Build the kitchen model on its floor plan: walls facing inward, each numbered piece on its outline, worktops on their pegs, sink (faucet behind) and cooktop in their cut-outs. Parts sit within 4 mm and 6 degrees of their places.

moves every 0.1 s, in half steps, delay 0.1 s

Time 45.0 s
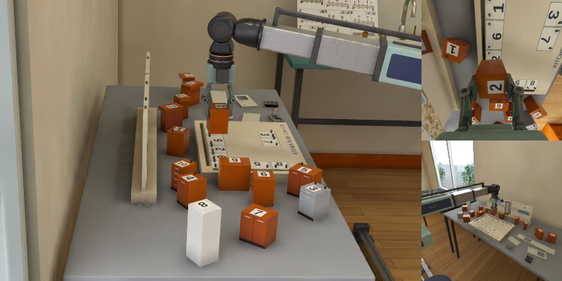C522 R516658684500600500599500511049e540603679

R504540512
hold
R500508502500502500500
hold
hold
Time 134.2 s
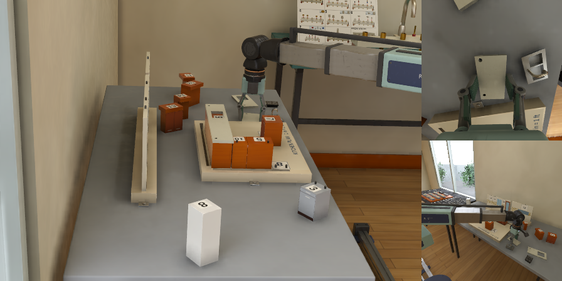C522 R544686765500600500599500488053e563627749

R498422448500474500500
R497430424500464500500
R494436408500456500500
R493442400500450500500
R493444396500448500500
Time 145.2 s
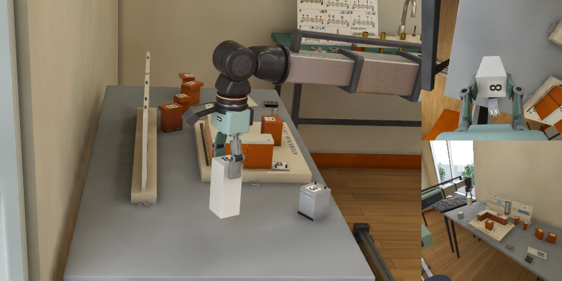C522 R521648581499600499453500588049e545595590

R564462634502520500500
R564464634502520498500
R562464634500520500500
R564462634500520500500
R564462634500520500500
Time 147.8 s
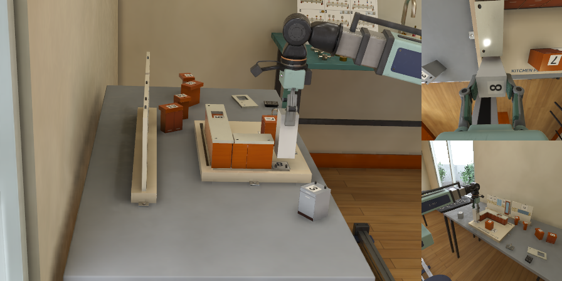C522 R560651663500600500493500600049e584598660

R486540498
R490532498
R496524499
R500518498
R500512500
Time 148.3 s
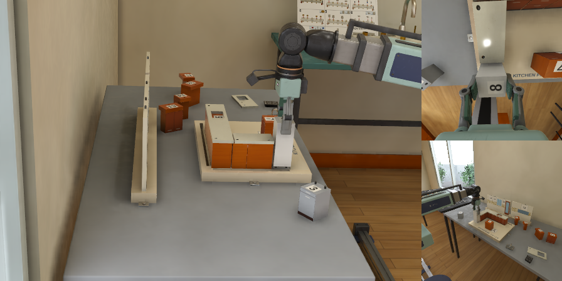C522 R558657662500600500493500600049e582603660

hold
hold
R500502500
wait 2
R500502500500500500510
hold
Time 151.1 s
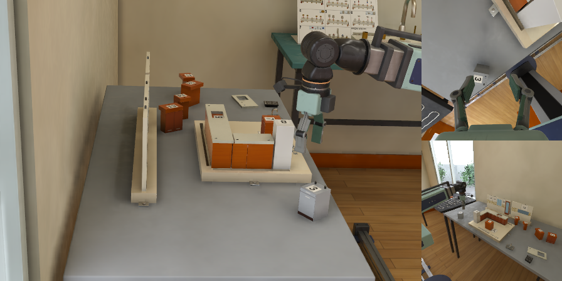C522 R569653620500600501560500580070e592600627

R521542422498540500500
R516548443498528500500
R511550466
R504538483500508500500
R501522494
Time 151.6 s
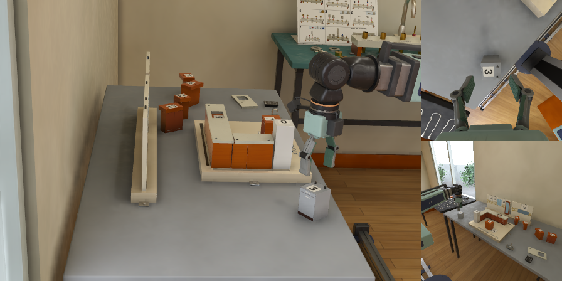C522 R572663608500600500576500564070e596608616

hold
hold
hold
R502522500
R502544498
R502562498
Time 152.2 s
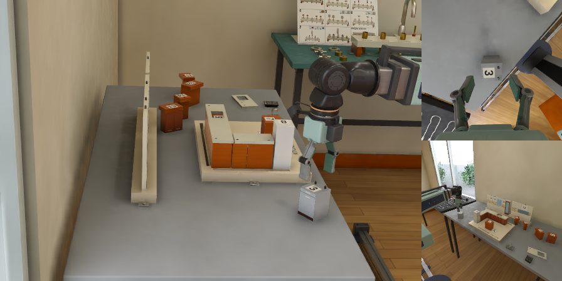C522 R572665607500600500577500564070e596611615

R500564498
R500558500
R500546500498500500500
R500528500
hold
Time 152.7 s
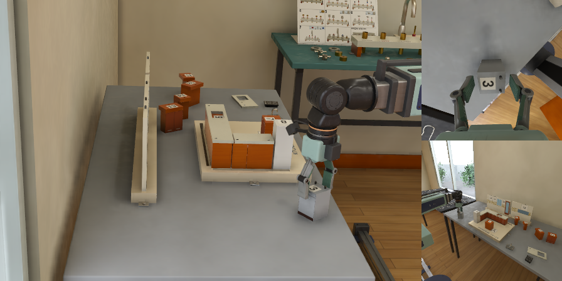C522 R572676607500600500577500564070e596619615

hold
R500502500500500500460
R500500500500500500460
R500500500500500500460
R500500500500500500460
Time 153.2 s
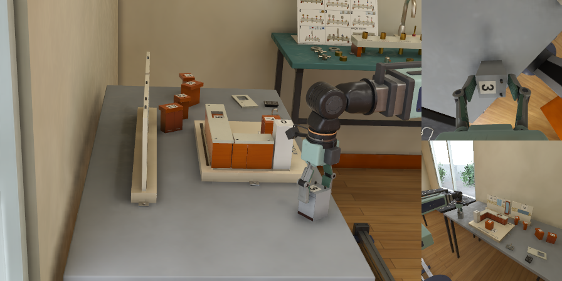C522 R572678607500600500577500564049e596620616

R500500500500500500490
R500500500500500500490
R500500500500500500490
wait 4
R500472502
R499442508500502500500
R494410529500504500500
R492394554500508500500
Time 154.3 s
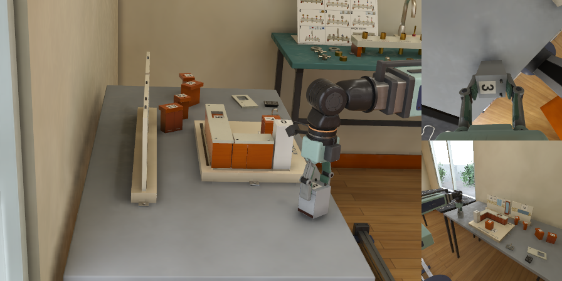C522 R572674607500600500577500564049e596617616

R487390577500512500500
R487388589500514500500
R486390597502516500500
R484390599502516500500
R485392601502516500500
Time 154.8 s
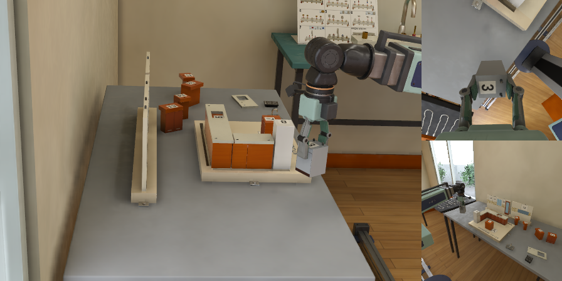C522 R570651623500600499582501557049e594597630

R483394604502516500500
R484404608502516500500
R483418614502518500500
R480444624500520500500
R478468635500522500500
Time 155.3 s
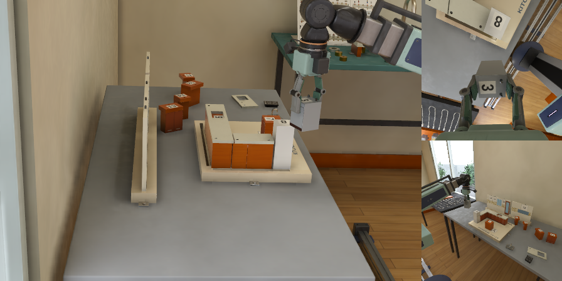C522 R566632643500600500588501547049e590582647

R477488643500522498500
R477496645502522500500
R477500647502522500500
R477504647502522500500
R475514647502522500500
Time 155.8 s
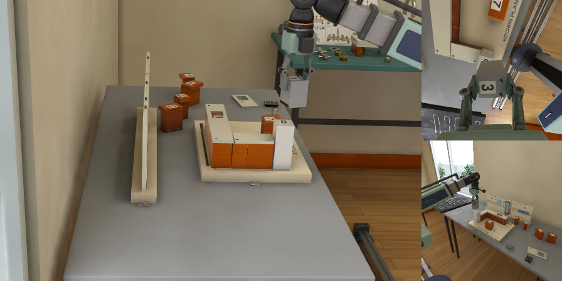C522 R562629668500600499594500535049e585581665

R477526645502522500500
R476538641502522500500
R478548639502522500500
R478554637502522500500
R479558632502522500500
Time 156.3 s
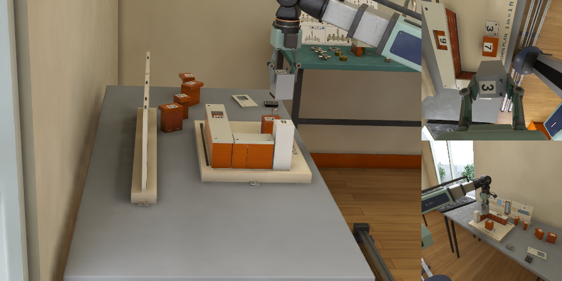C522 R557636699500600499598500519049e579586693

R481562618500518502500
R484572597500516502500
R489590564
R495604537502506500500
R498600514
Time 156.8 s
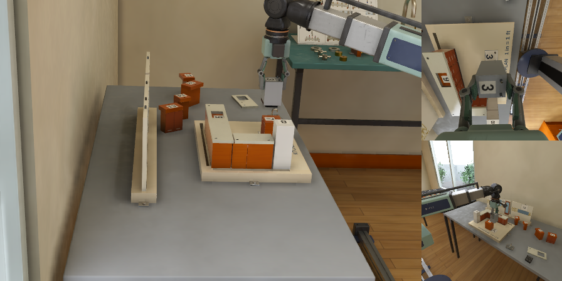C522 R553650719500600499600500508049e575599708

R501582506
R500552502
hold
R500510500
hold
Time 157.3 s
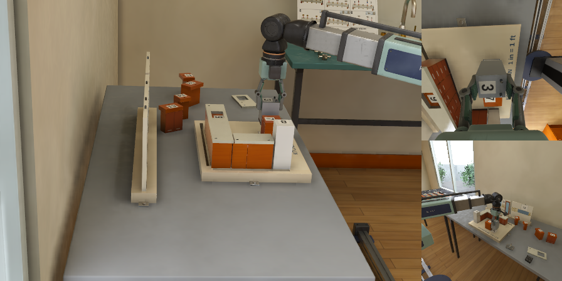C522 R553663720500600500600500508049e575608709

hold
hold
R501520492
R500536486
R500542486
R501534490
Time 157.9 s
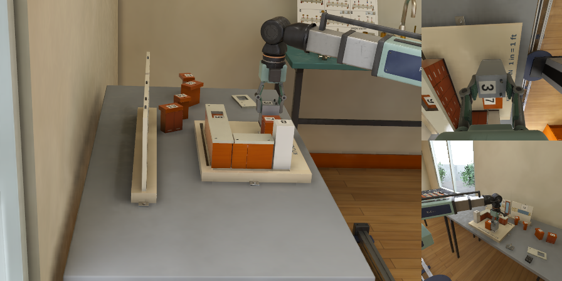C522 R553665720500600500600500508049e575610708

R501526496
R500520498
hold
R500508500
hold
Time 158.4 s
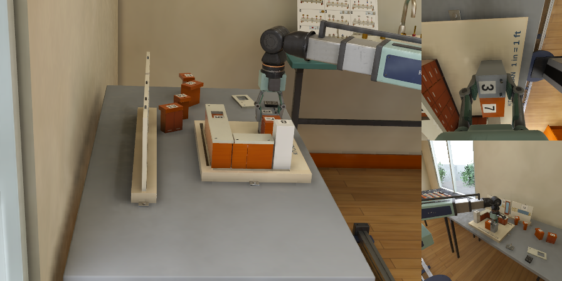C522 R553671718500600500600500508049e576615707

hold
R500502500500500500510
hold
hold
hold
hold
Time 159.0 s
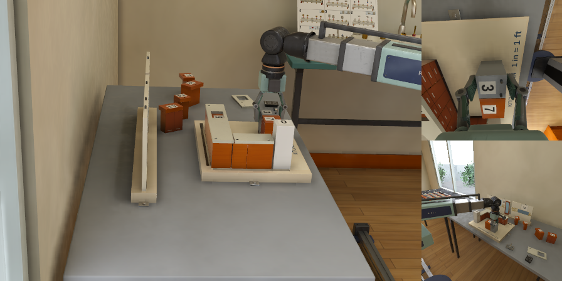C522 R553671718500600500600500508059e576615707

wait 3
R500472500
R500446502
R499426510
R498426527500498500500
R492448558500496500500
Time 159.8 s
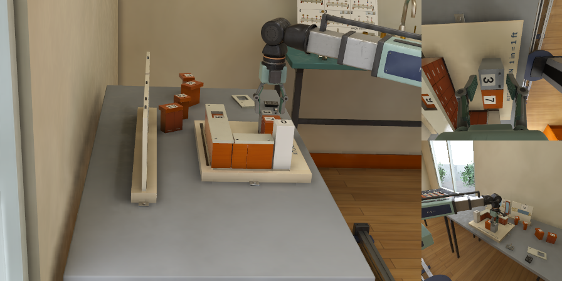C522 R553664719500600500600500508059e576610707

R487474589500494500517
R485498617500494500500
R481510634500492500500
R483516642500492500500
R481520646500490500500
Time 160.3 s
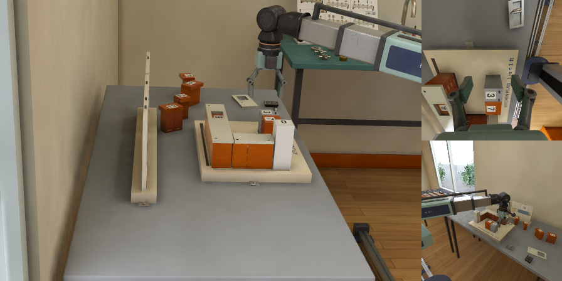C522 R551660738500600500599501512076e572605722

R481520646500490500500
R481520646502490500500
R481520646502492500500
R483520646502492500500
R483520646500492500500
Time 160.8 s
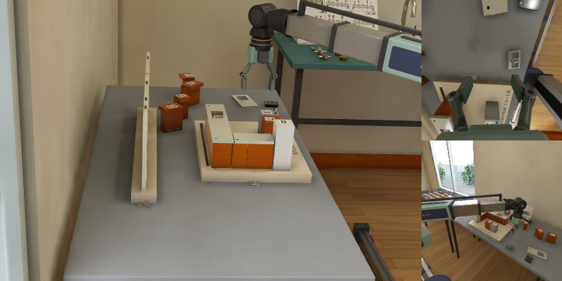C522 R547664767500600500598500518076e567608748

R483520646500490500500
R481520646500490500500
R481520644502490500500
R483526632502492500500
R486532613502494500500
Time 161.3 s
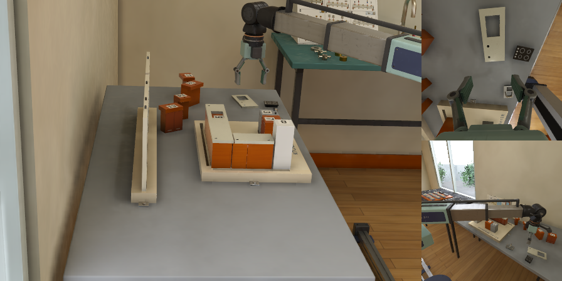C522 R543668798500600499597500525076e560612780

R490542580
R493548550
R498538525500498500500
hold
R501508504
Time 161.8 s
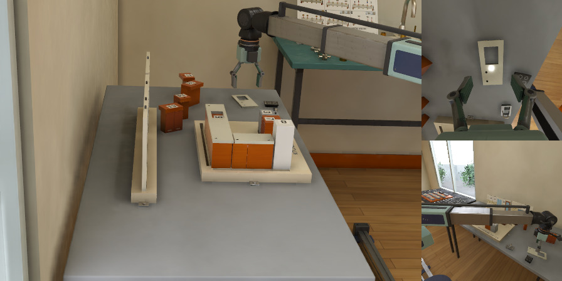C522 R541675809500600500596500527076e558618790

hold
hold
R500520500
R500540500
R500556498
R500560500
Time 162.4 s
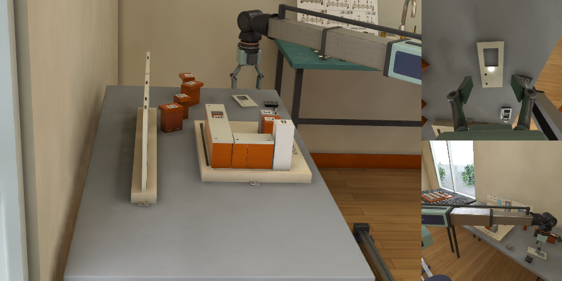C522 R541678809500600500596500527076e558621791

R500552500
R500542500
R500526500
hold
hold
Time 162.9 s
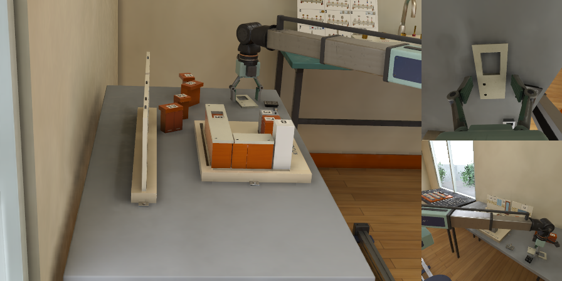C522 R541688809500600500596500527076e558629791

R500502500500500500460
R500502500500500500460
R500500500500500500460
hold
hold
R500500500500500500460
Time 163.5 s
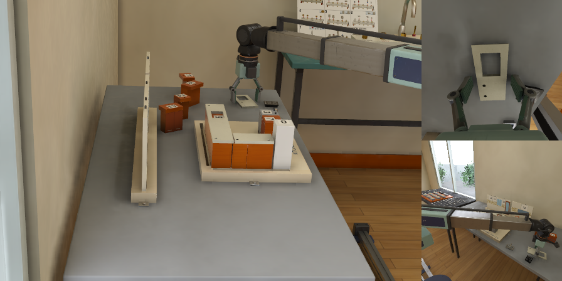C522 R541688809500600500596500527071e558630791

R500502500500500500490
R500500500500500500490
R500500500500500500490
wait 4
R500474498500498500500
R501450494500494500500
R501438482500484500500
R505442467500472500500
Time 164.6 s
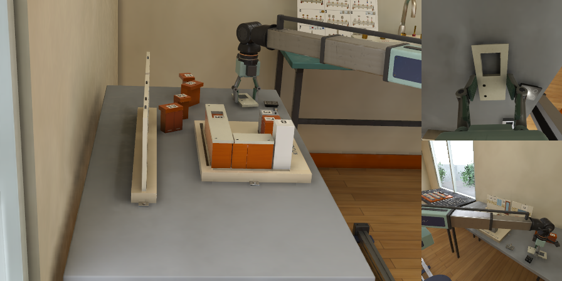C522 R541686809500600500596500528058e558627790

R505458455500462500500
R506468447500454500500
R508476442500450500500
R507480440500448500500
R507482440500448500500
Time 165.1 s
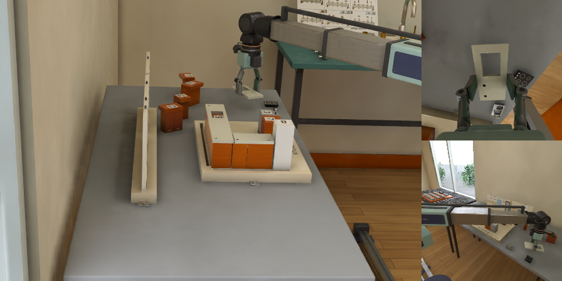C522 R542677800500600500586500551058e560620782

R507482440500448500500
R507482440500448500500
R507482440500448500500
R507482440500448500500
R507482440500448500500
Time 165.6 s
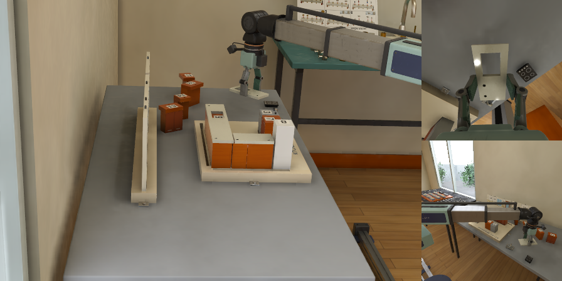C522 R544673789500600500563500578058e562617771

R507480440500448500500
R507480440500448500500
R509482440500448500500
R509482440500448500500
R509482440500448500500
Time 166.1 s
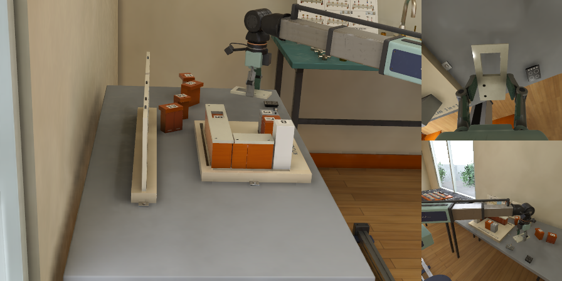C522 R546669776500600500529500596058e565613758

R507482440500448500500
R507482440500448500500
R507482440500448500500
R507482440500448500500
R507482440500448498500
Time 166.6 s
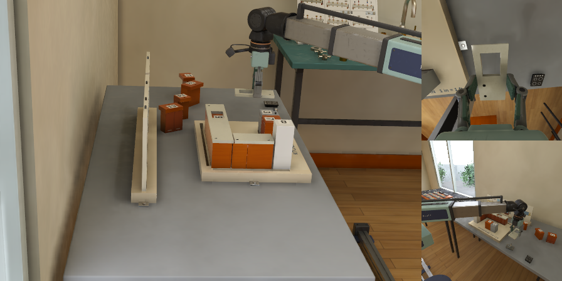C522 R547666765500600500497500600058e567610749

R507482440500448498500
R507482440498448500500
R507482440498448500500
R507482440500448500500
R507480440500448500500
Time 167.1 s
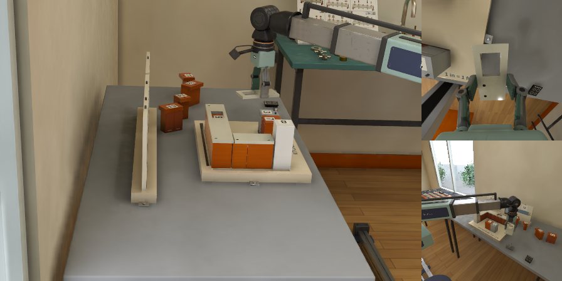C522 R549662752500600500459500591058e569607736

R507480440500448500500
R509482440500448500500
R510484442500448500500
R507486440500448500500
R507486440500448500500
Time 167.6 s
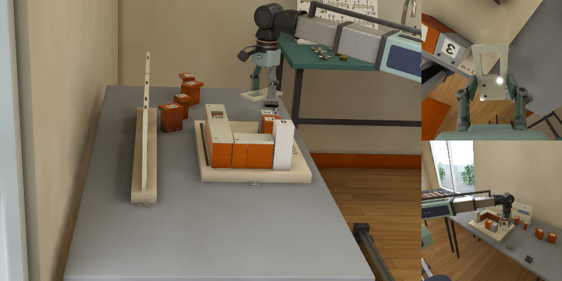C522 R550659742500600500432500573058e571604728

R507486440498450500500
R507486440498448500500
R507486440500448500500
R507486440500448500500
R509486440500448500500
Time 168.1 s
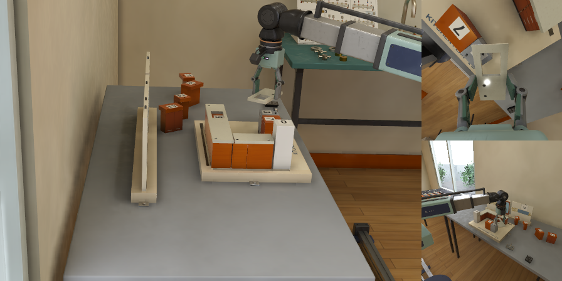C522 R552656729500600500409500542058e573602715

R509486440500448500500
R507486440500448500500
R508488442500450500500
R507500448500454500500
R506514457498462500500
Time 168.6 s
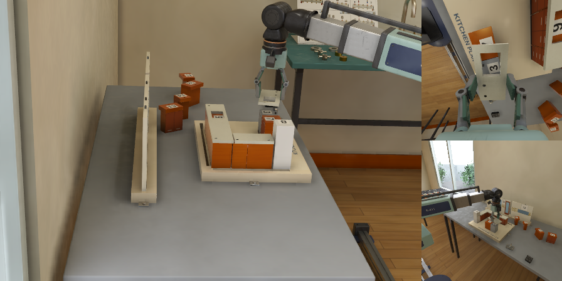C522 R553654718500600500401500511058e575600707

R504532469498474500500
R501544482500484500500
R501538492
hold
hold
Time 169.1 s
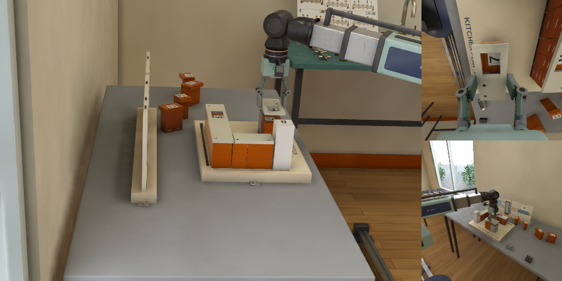C522 R554660712500600500400500492058e577606702

hold
hold
R500506498
R500512498
R500518498
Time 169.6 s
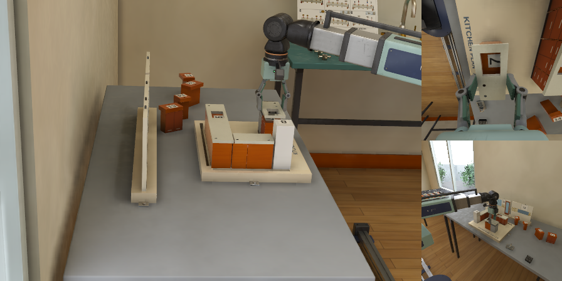C522 R554661712500600500400500492058e577606701

R500518500
R500518500
R500516500
hold
hold
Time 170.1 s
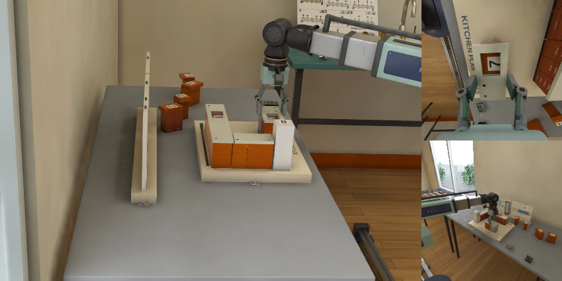C522 R554664712500600500400500492058e577609701

hold
R500504500500500500510
R500504500500500500509
hold
hold
hold
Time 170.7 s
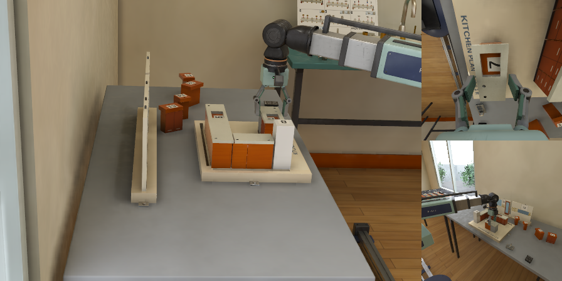C522 R554665712500600500400500492067e577610701

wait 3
R501476504500502500500
R501456510500506500500
R502450530500516500500
R506460552500526500489
R507480574500536500500
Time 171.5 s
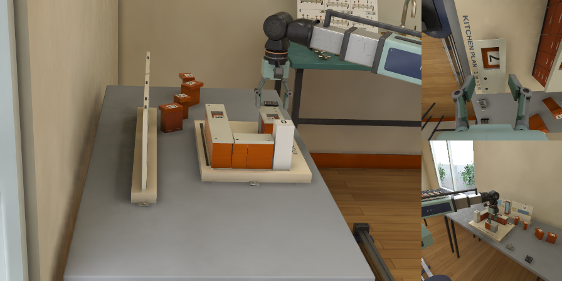C522 R554659714500600500400500497067e577605703

R509494590500544500500
R510502596500548500500
R511508600500550500500
R511510601500550500500
R511510601500550500500
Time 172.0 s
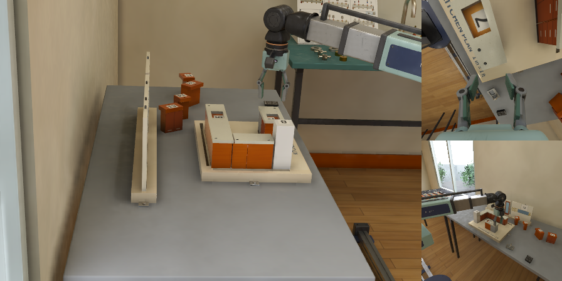C522 R556658732500600500404500527056e577604717

R511512601500550500500
R511512601502552500500
R511514601502552500500
R511514601502550500500
R511514601500550500500
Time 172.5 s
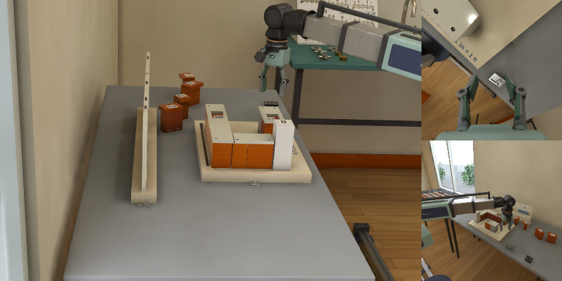C522 R558661754500600500421500561056e578606738

R511512601500550500500
R511512601500550500500
R511512601500550500500
R511512601500550500500
R511512601500550500500
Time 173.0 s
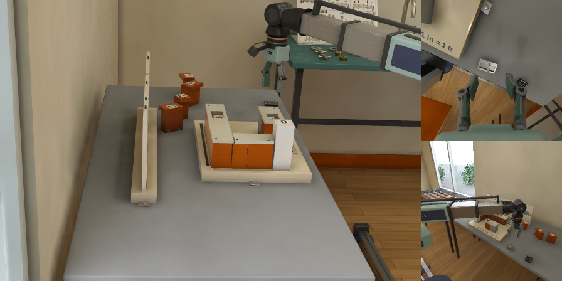C522 R560663774500600500446500584056e578608757

R511514601502552500500
R511514601502552500500
R511514601500550500500
R511514600500550500500
R512520591500546500500
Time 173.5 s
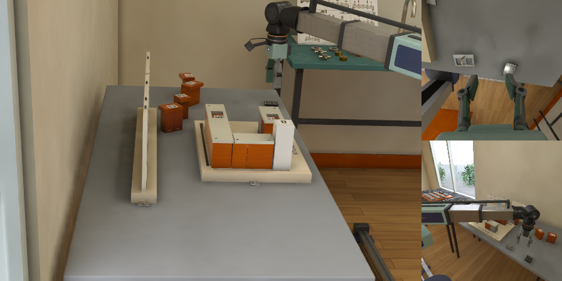C522 R562666794500600500478500598056e579610775

R510528579500540500500
R507538558500528500500
R503544536500518500500
R501536518
hold
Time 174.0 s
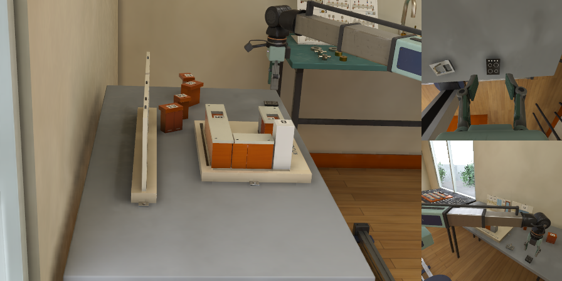C522 R563672804500600499497501600056e579615785

hold
hold
hold
R500520500502502500500
R500540500
R500556500
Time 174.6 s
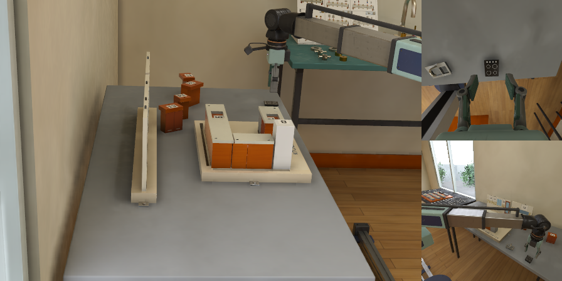C522 R563674805500600500498500600056e579617786

R500560500500502500500
R500552500
R500542500
R502528500
hold
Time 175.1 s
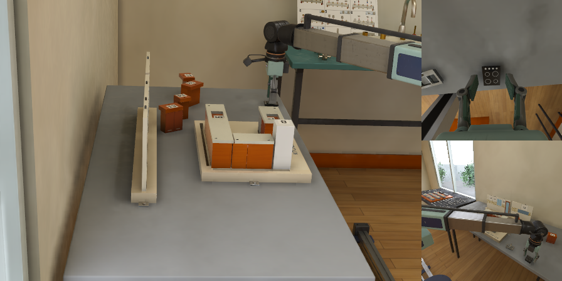C522 R563685805500600500499500600056e579627786

hold
R500502500500500500460
R500500500500500500460
R500500500500500500460
R500500500500500500460
